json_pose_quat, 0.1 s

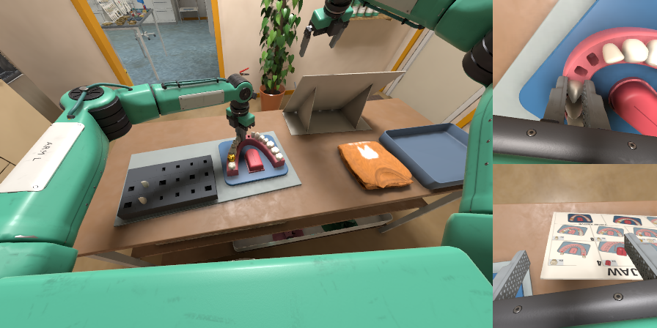R 821 -308 340, 42 -4 -91, 23 -96 15, 110. L 657 -15 74, 1 -1 -100, -74 -67 0, 17. Base. Camera 132 -6 547, 62 -4 -78, -6 -100 0
{"right": {"position": [0.821, -0.308, 0.340], "rotation": [0.049, 0.968, 0.128, 0.212], "gripper": 0.110}, "left": {"position": [0.657, -0.015, 0.074], "rotation": [0.002, 0.913, -0.407, 0.006], "gripper": 0.017}, "base": [0.000, 0.000, 0.000]}

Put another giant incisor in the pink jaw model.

{"right": {"position": [0.821, -0.308, 0.341], "rotation": [0.050, 0.968, 0.128, 0.212]}, "left": {"rotation": [0.002, 0.913, -0.407, 0.005], "gripper": 0.033}}
